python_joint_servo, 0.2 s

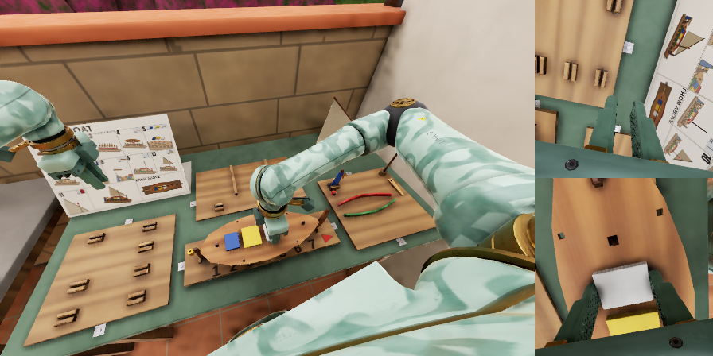R joints 88 38 -107 127 98 -92 38, 336 -136 82, 0 0 -100, -99 16 0, 53. L joints 92 31 -82 64 122 -115 -29, 601 253 200, 0 0 -100, 99 -16 0, 16. Torso joints 345. Base. Head -24 49. Camera 135 -32 567, 60 -27 -75, -41 -91 0
right.servo_j([1.540, 0.671, -1.871, 2.221, 1.711, -1.601, 0.671])
right.gripper.move(0.053)
left.servo_j([1.602, 0.549, -1.423, 1.114, 2.122, -2.003, -0.514])
left.gripper.move(0.016)
torso.move(0.345)
base.move(0.000, 0.000, 0.000)
head.move(-0.421, 0.850)

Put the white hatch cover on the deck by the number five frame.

right.servo_j([1.539, 0.670, -1.871, 2.220, 1.711, -1.600, 0.669])
right.gripper.move(0.068)
